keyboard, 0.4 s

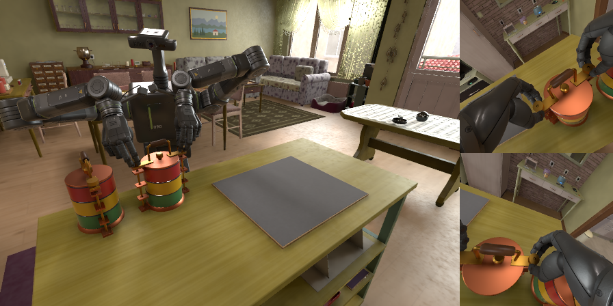R -281 324 622, 19 98 7, 33 0 -94, 18, tips 15 31 124, 24 64 125, 6 64 125, -10 40 60, -21 40 54. L -162 323 727, -18 98 -10, -51 -1 86, 18, tips 15 -31 124, 24 -64 125, 6 -64 125, -10 -41 60, -21 -40 54. Base. Camera 508, 1 43 90, 100 -1 0

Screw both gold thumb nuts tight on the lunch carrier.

R> d1 w1 e28 x15 thumb 0 1 0 ring 0 0 -1 little -1 1 -2 L> d1 e30 x15 ring 0 -1 -1 little 0 -1 -2
